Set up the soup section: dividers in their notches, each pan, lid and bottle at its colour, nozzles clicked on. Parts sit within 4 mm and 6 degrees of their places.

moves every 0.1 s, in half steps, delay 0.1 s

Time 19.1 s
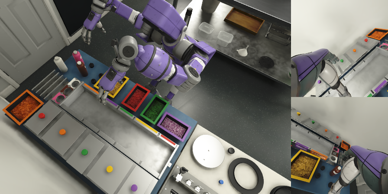C563 R430681435500600500430500428096t515488623i521606624m504606625r487607622e438679511 L462665341500600500570500572096t515512623i521394624m504394625r487393622e543655351

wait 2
Ri501500500r500489501
Ri502500500m501500500r500458494
Rm502500500r502437467
Rm502500500r503451448
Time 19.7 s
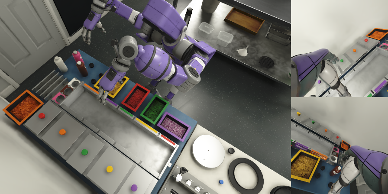C563 R430681435500600500430500428096t515488623i523605624m505606625r488560612e438679511 L462665341500600500570500572096t515512623i521394624m504394625r487393622e543655351

Ri501500500r502480459
Rr501497481
Rr500499493
Rr500500495
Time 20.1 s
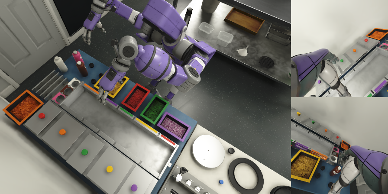C563 R430681435500600500430500428096t515488623i524605624m506606625r490539570e438679511 L462665341500600500570500572096t515512623i521394624m504394625r487393622e543655351

L500498500
R500502500 L500494500e494504499
Re502496506 L501488502e490504497
L500486500e492498499
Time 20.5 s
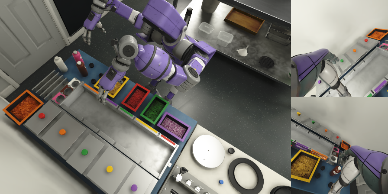C563 R430681435500600500431500428096t515488623i524605624m506606625r490540567e439679512 L462663341500600500570500572096t515512623i521394624m504394625r487393622e542656351

Re504488509 L500482500e490494500
Re507486513 L500476500e490492503
R500502500e508484514 L500470500e491486504
Re506482515 L500468500e491480504
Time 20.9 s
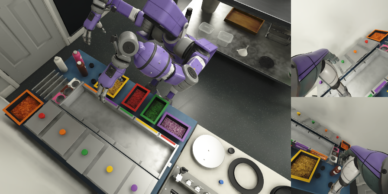C563 R430681435500600500430500428096t515488623i524605624m506606625r490540567e440676514 L462658341500600500570500572096t515512623i521394624m504394625r487393622e540654352

Re507478517 L501464502498500501500e493474505
Re510476517 L500460500e495472506
R500502500e510476517 L500460500e491470509
Re510474517 L500456503e493466510
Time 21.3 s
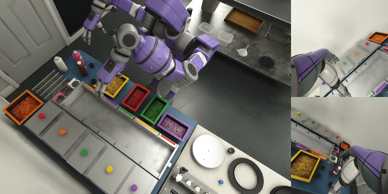C563 R430681435500600500430500428096t515488623i524605624m506606625r490540567e441671518 L462649341499600499570501572096t515512623i521394624m504394625r487393622e538648353

Re510472517 L501456502e493464510
R500502500e511468519 L502452499e494460512
Re514464520 L500452500e495458513
Re514462520 L500454500e498458514
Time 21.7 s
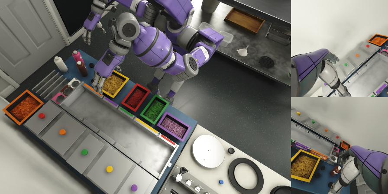C563 R430681435500600500430500428096t515488623i524605624m506606625r490540567e444664522 L462639341499600500570501572096t515512623i521394624m504394625r487393622e537639356

Re513462518 L501454502e498458514
Re513460515 L500458500e499460516
Re513456515 L498456501e502456516
Re513454515 L500462500e503460518
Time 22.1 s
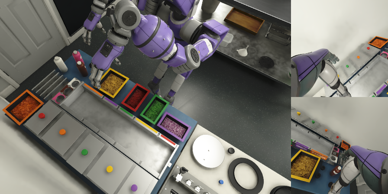C563 R430681435500600500430500428096t515488623i524605624m506606625r490540567e447656525 L462629342499600499570501572096t515512623i521394624m504394625r487393622e537630359

Re511460512 L500468500e501466519
R500498500e510464510 L499470498e501468522
Re507472507 L499476498e500474520
Re506474505 L500476500e500476520
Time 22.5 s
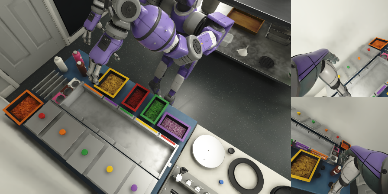C563 R430681435500600500431500428096t515488623i524605624m506606625r490540567e449648527 L462623341499600499570501572096t515512623i521394624m504394625r487393622e537623364

R500498500e505480504 L497486500e497482520
R500496500e505484504 L499488498e496486518
Re504490502 L498494497e495494513
L498500497500500500500e493500507
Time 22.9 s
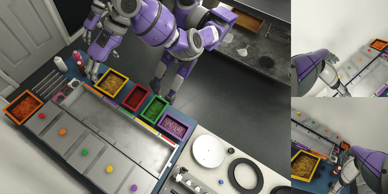C563 R430681435500600500431500428096t515488623i524605624m506606625r490540567e450644528 L462620341499600500570501572096t515512623i521394624m504394625r487393622e536620368

hold
L500498500500500500500
hold
hold
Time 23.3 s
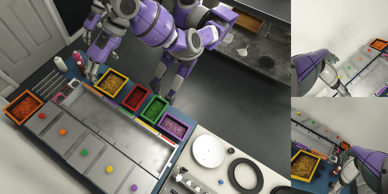C563 R430681435500600500430500428096t515488623i524605624m506606625r490540567e450645528 L461622341500600500570500572096t515512623i521394624m504394625r487393622e535621368

L501496502
hold
R503500498498500497500
R510502493495500493500
R515504490495502489500
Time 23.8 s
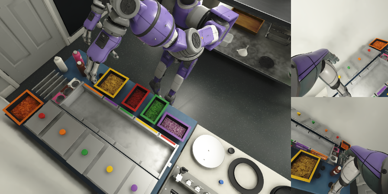C563 R431681435502600499430500428096t515488623i524605624m506606625r490540567e450645528 L461621341500600500570500572096t515512623i521394624m504394625r487393622e535621368

R521504485492502486500
R525506480489502481500
R531506475487504475500
R536506474485506472500e498510497
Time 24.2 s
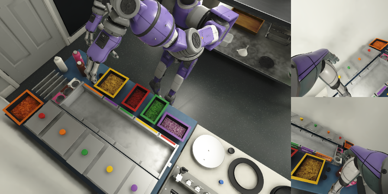C563 R436683431513599492430504429096t515488623i524605624m506606625r490540567e450645527 L461621341500600500570500572096t515512623i521394624m504394625r487393622e535621368

R541504471484506467500e497514495
R547502469482508461500e497514495
R550498464480510455500e497512495
R552496463480512451500e497516495
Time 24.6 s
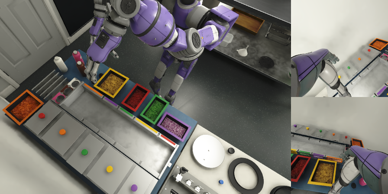C563 R446683424537591479428514432096t515488623i524605624m506606625r490540567e449648526 L461621341500600500570500572096t515512623i521394624m504394625r487393622e535621368

R552486463479514446500e498516497
R550482464478516442500e499520498
R545476463480520438500e498520497
R538470463481522432500e499520498
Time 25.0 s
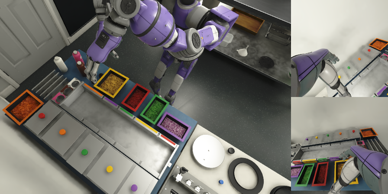C563 R458679415566565461430532436096t515488623i524605624m506606625r490540567e448652525 L461621341500600500570500572096t515512623i521394624m504394625r487393622e535621368

R532464465480524428500e502522499
R520460466483528424500e503526500
R508458470485530420500e503528500
R493458473486532414500e504528502
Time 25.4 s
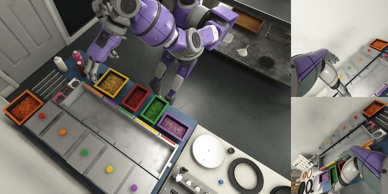C563 R464670407579518441443559442096t515488623i524605624m506606625r490540567e448657524 L462621341500600500570500572096t515512623i521394624m504394625r487393622e535621368

R478456476486534412500e506528505
R462456481486534412500e507528507
R451460486487536406500e510532507
R444458494483538401500e513528511
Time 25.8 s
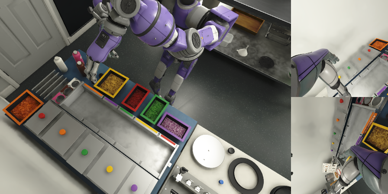C563 R457659402556465425476580445096t515488623i524605624m506606625r490540567e450663526 L462621341500600500570500572096t515512623i521394624m504394625r487393622e535621368

R438452503479540399500e514524517
R432462514479542399500e516522518
R427476525480542396500
R422494536482542395500
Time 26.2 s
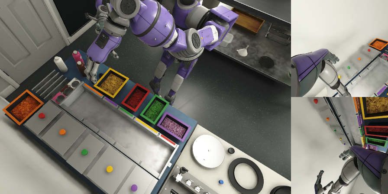C563 R441649403493434425517573434096t515488623i524605624m506606625r490540567e453667529 L461621341500600500570500572096t515512623i521394624m504394625r487393622e535621368

R424518545482542395500
R431540552485542400500
R437558560485542400500
R451570565487542406500
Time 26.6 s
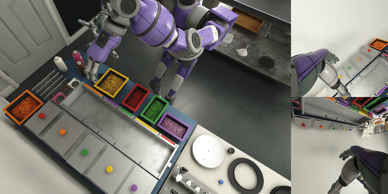C563 R423655414429457445539541417096t515488623i524605624m506606625r490540567e458670534 L461621341500600500570500572096t515512623i521394624m504394625r487393622e535621368

R459584573490548404500
R458590586490554404500
R450586592489558409500
R449578590488558415500e519524509
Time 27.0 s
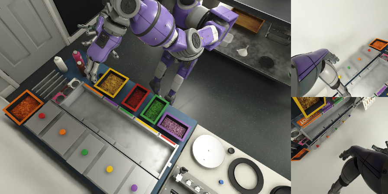C563 R412675432404515479523508403096t515488623i524605624m506606625r490540566e463673539 L462621341500600500570500572096t515512623i521394624m504394625r487393622e535621368

R458564582488552425500e516528501
R470558575486546429500e514528500
R487552564487538433500e512526499
R500546554486534436500e510526497
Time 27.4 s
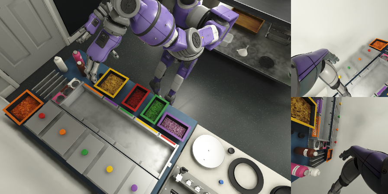C563 R406691451424564506488495401096t515488623i524605624m506606625r490540566e466679539 L461621341500600500570500572096t515512623i521394624m504394625r487393622e535621368

R511534546487528440500e509522496
R519532540486524443500e510520497
R523524533488520449500e510518497
R526516526487516455500e508516494
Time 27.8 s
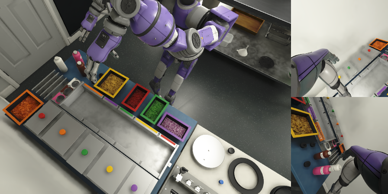C563 R410699460459591510466495406096t515488623i524605624m506606625r490540566e469684539 L462621341500600500570500572096t515512623i521394624m504394625r487393622e535621368

R527510520489512461500e508514497
R526512516492508464500
R522504514491506470500
R518502512493504476500
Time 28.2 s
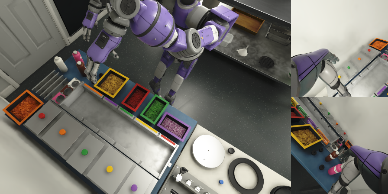C563 R417702464487599504458498409096t515488623i524605624m506606625r490540567e470686538 L462621341500600500570500572096t515512623i521394624m504394625r487393622e535620368

R516502508494504482500
R511500505496502488500
R507500503499500491500
hold
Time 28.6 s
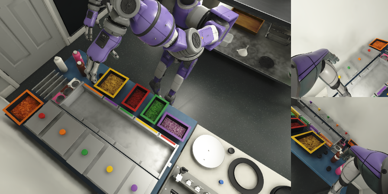C563 R420702465499600500456500410096t515488623i524605624m506606625r490540566e471687538 L462621341500600500570500572096t515512623i521394624m504394625r487393622e535621368

hold
R500500500
hold
Rt500502501i500495501m500498500
R503500500t500507501i500489501m500492500
R503500500498502501500t500511501i500486501m500488500
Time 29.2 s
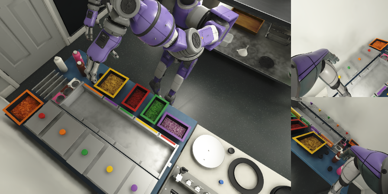C563 R420702465500600500456500410096t515489623i524602625m506605625r490540567e471687538 L462621341500600500570500572096t515512623i521394624m504394625r487393622e535621368

Rt500512501i500488500m500488500
R500500500500500500500t500512500i500489500m500488500
Rt500512500i500489500m500488500
Rt500512500i500489500m500488500
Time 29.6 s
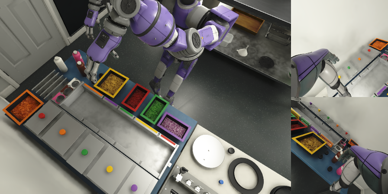C563 R421702466500600500456500410067t515505625i524585626m506589625r490540567e471687538 L462621341500600500570500572096t515512623i521394624m504394625r487393622e535620368

Rt500512500i500488500m500488500
Rt500510500i500488500m500488500
Rt500510500i500488500m500488500 B500498504
Rt500510500i500494500m500488500 B500494510
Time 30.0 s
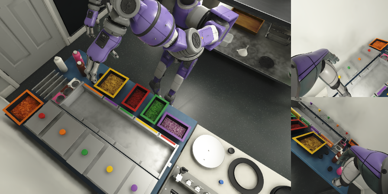C563 R421702465500600500456500410038t515519625i524570626m506573625r490540566e471687538 L462621341500600500570500572096t515512623i521394624m504394625r487393622e536621368

Rt500510500i500496500m500495500 B500490518
R498502501t500504500m500496500 B500485525
Rt500502500m500499500 B499481532
Rt501511497i499493498m500493498r500501498 B499478537
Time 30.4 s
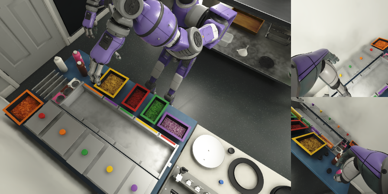C563 R417702461500600500461500408021t515528625i524564626m506564626r490540567e461687536 L465621339500600500565500576096t515512623i521394624m504394625r487393622e538621371

Rt500502500i500499500m500499500r500501500 B500475544
Ri500501500 B501472549
Rr500500501 B500470553
B500467556
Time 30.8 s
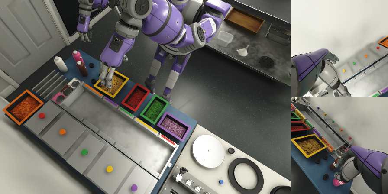C563 R410702450500600500474500404017t515531624i523562625m506562625r490541566e443687530 L474621336500600500555500584096t515512623i521394624m504394625r487393622e542621377

B500465561
B501463565
B501462566
B501460568
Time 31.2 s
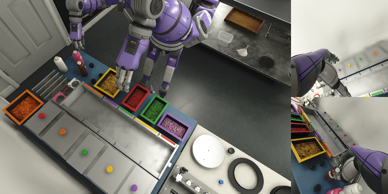C563 R402702434500600500492500400018t515530625i523563625m506563625r490541566e420687518 L486621333500600500539500592096t515512623i521394624m504394625r487393622e545621386

B501460569
B501461567
B501462566
B501462566
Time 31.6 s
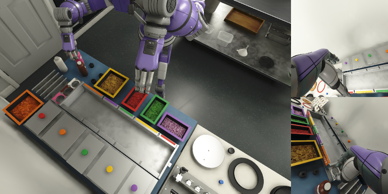C563 R397702415500600500512500401018t515530625i523563625m506563625r490541566e397687501 L499621333500600500519500598096t515512623i521394624m504394625r487393622e547621396

B500464563
B500465562
B500467557
B501470552
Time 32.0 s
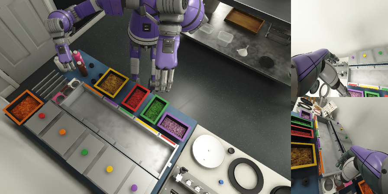C563 R397702396500600500530500405018t515530625i523563625m506563625r490541566e381687481 L512621335500600500501500600096t515512623i521394624m504394625r487393622e547621406

B500473547
B500476542
B500479537
B500483530
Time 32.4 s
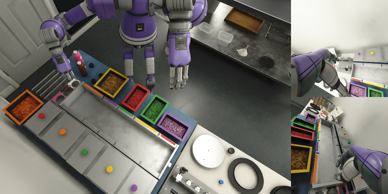C563 R398702383500600500543500410018t515530625i523563625m506563625r490541566e372687466 L521621337500600500487500599096t515512623i521394624m504394625r487393622e546621412

B500487523
B500491515
B500495509
hold
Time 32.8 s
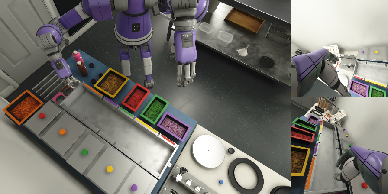C563 R399702377500600500548500412018t515530625i523563625m506563625r490541566e369687460 L525621339500600500481500598096t515512623i521394624m504394625r487393622e546621415

hold
hold
hold
hold
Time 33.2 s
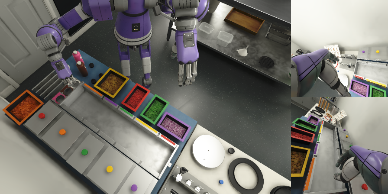C563 R400702377500600500548500412018t515530625i523563625m506563625r490541566e369687460 L525621339500600500481500598096t515512623i521394624m504394625r487393622e546621415

R483514504500496500500 L504518509
R465528510500490500500 L511540519e554534500
R446544517500484500500 L519566530503500500500e580548509
R432556522500480500500 L522582541504500502500e585560513
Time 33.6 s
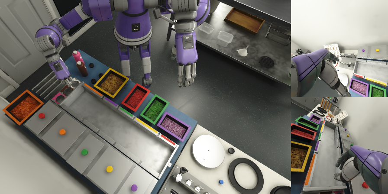C563 R393707378500600500554500416018t515530625i523563625m506563625r490541566e370690463 L527628342500600500481500598096t515512623i521394624m504394625r487393622e555627415

R423564523500478500500 L523594545506500501500e579572515
R420564523501476502500 L523592545506500501500e576562524
R419566524501476502500 L525596546e574558531
R420564523501476502500 L525594546504500502500e563562533
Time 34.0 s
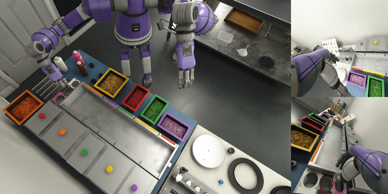C563 R377721384501600500567500426018t515530625i523563625m506563625r490541566e372693468 L532648352500600502481498598096t515512623i521394624m504394625r487393622e572640420

R419566524498476501500 L525596546506500501500e557566535
R420566523498476501500 L523594545506500501500e550560538
R425566522501478502500 L523596545506500501500
R431560520501480502500 L525592546504500502500
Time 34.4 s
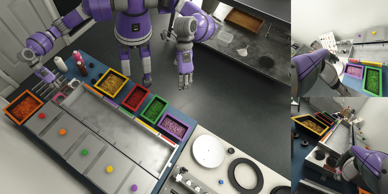C563 R360735389501600500579499439018t515530625i523563625m506563625r490541566e371691466 L537668362499600505481495598096t515512623i521394624m504394625r487393622e583654428

R456554514500486503500 L525596546504500502500
R482542506500494503500 L524592544504500502500
R494526502 L524596547506500501500
L524594547
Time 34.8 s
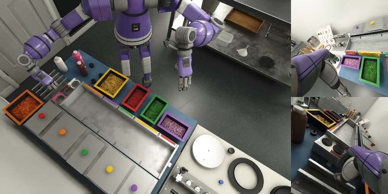C563 R354744391501600500583499444018t515530625i523563625m506563625r490541566e371691462 L543688372498600508481492598096t515512623i521394624m504394625r487393622e592665439

L523594550506500501500
R500500500 L522592548
L522594548506500501500
L522592548
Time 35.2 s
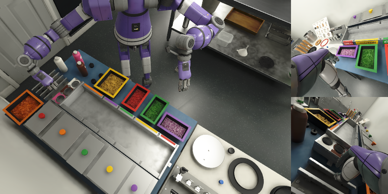C563 R354744391500600500583500444018t515530625i523563625m506563625r490541566e371691462 L548708382498599511481489598096t515512623i521394624m504394625r487393622e598673452

L523590550503500500500
L522590551504500502500
L521594554506500501500
L520592552506500501500
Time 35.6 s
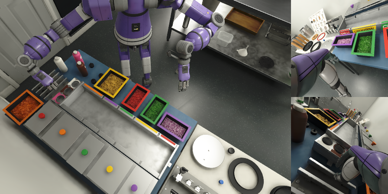C563 R354744391500600500583500444018t515530625i523563625m506563625r490541566e371691462 L552728393497599514481486597096t515512623i521394624m504394625r487393622e602677465

L520590552
L518590553503500500500
L519592558506500501500
L520588555506500501500
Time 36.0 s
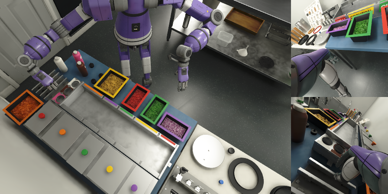C563 R354744391500600500583500444018t515530625i523563625m506563625r490541566e371691462 L556747405497599517482483597096t515512623i521394624m504394625r487393622e603679476

L520590555506500501500e501504529
L518590556506500501500
L517586554
L518588556506500501500
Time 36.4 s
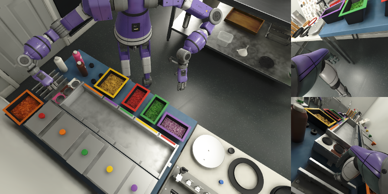C563 R354744391500600500583500444018t515530625i523563625m506563625r490541566e371691462 L561766416496598521482479596096t515512623i521394624m504394625r487393622e603681482

L517584554
L516580550504500502500
L512564541503500500500
L508544529503500500500
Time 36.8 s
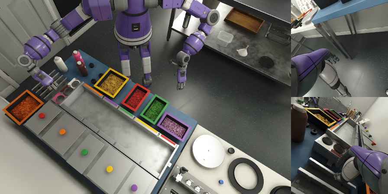C563 R354744391500600500583500444018t515530625i523563625m506563625r490541566e371691462 L564783427495597524482476595096t515512623i521394624m504394625r487393622e601685486

L505520514
hold
L500500500
hold
R500504500
R500522500
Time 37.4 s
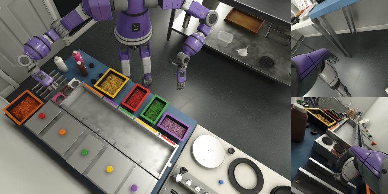C563 R354744391500600500583500444018t515530625i523563625m506563625r490541566e371691462 L564785429495597524482475595096t515512623i521394624m504394625r487393622e601685486

R498542501t500503500i500498500m500498500
R498546501t500507498i500498499m500497499r500500499
R500536500t500502500i500498500m500498500
R499522498
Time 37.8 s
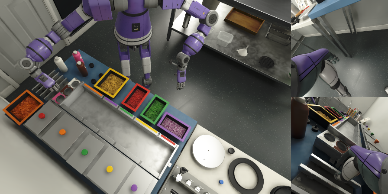C563 R354752391500600500583500444012t515534624i523561625m506561625r490541566e373694460 L564785429495597524482475595096t515512623i521394624m504394625r487393622e601685486

R500508500
Rr500500501
Rt500503500i500498500m500497500
Rt500506500i500495500m500495500
